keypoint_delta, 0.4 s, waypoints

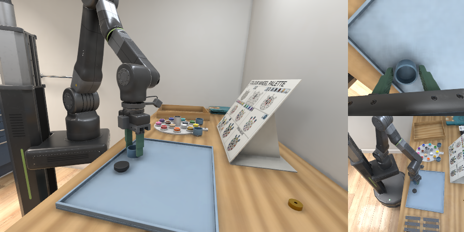R -118 223 475, 0 100 0, 70 0 -71, 52. Camera 249, 1 22 97, 100 -5 0

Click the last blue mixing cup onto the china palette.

R500500500529500471472500528
